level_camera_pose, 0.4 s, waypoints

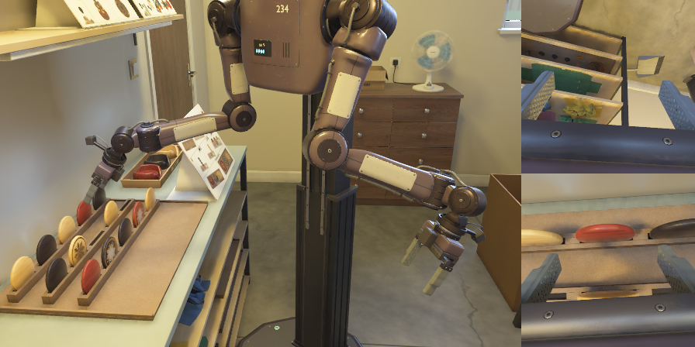R -530 565 1294, -56 83 5, 8 -1 100, 102. L 361 626 906, -45 89 -5, 11 0 -99, 110. Base. Camera 696, -1 37 93, 100 2 0
R367641574444583505508499600102 L590656476455589495511500401110 B500500500

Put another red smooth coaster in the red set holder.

R367641572443582506510500599102 L590656477
